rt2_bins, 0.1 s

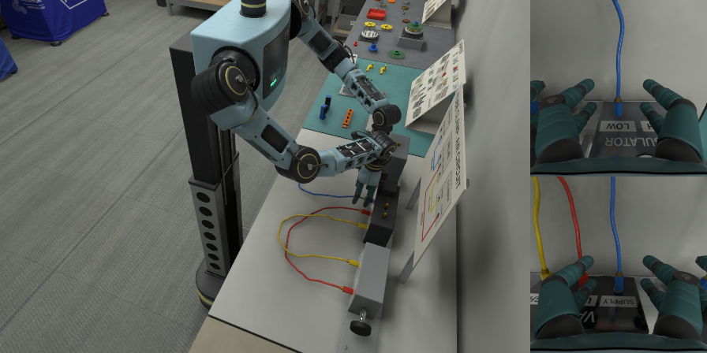R 429 53 72, -4 0 -100, -5 100 0, 64, tips 19 -41 131, 19 40 131, -19 40 131, -19 -41 131. L 425 203 74, -5 0 -100, 1 100 0, 64, tips 19 40 131, 19 -40 131, -19 -40 131, -19 40 131. Base. Camera 383 -790 949, -24 65 -72, 93 36 2

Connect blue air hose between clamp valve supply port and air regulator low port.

0 118 125 138 128 128 128 108 128 128 128 128 128 128 128 128 128 128 128 128 118 131 137 128 128 128 110 128 128 128 128 128 128 128 128 128 128 128 128 128 128 128
